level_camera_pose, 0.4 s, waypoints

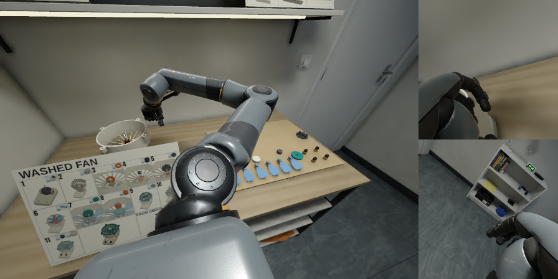R 438 286 -252, 0 100 0, 97 0 25, 96, tips 17 -13 122, 29 106 123, 6 107 125, -18 107 121. L -245 363 562, 3 100 0, 72 -2 -69, 18, tips 17 -22 107, 26 -71 109, 6 -44 75, -13 -40 66. Base. Head 76 40. Camera 553, 0 64 77, 100 0 0
R610572187500600500597500525096t500500500i500500500m500500500r500500500 L439591390503600500572498431018t500500500i500500500m500500500r500500500 B500500500 E500500

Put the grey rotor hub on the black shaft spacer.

R610572187500600500597501525096 L475596397503600500560498420018
